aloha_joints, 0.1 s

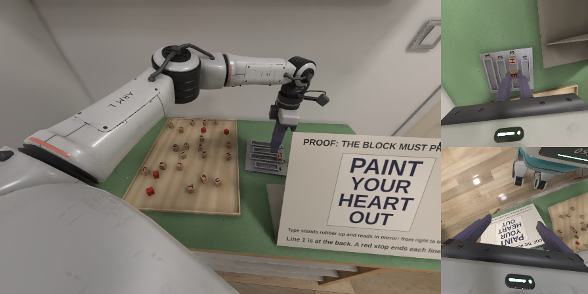R joints 155 31 -114 94 -36 101 -123, 343 -146 377, 0 0 -100, 0 100 0, 128. L joints 101 12 -107 55 -72 85 -25, 593 111 88, 0 0 -100, -91 -42 0, 19. Torso joints 290. Base. Head 34 43. Camera 139 46 465, 61 41 -68, 56 -83 0
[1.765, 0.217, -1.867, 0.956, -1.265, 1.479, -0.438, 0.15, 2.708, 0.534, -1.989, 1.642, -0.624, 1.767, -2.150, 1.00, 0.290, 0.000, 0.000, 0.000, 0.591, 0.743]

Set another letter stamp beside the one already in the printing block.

[1.746, 0.198, -1.870, 0.939, -1.280, 1.460, -0.457, 0.00, 2.707, 0.534, -1.989, 1.641, -0.623, 1.767, -2.150, 1.00, 0.290, 0.000, 0.000, 0.000, 0.588, 0.742]
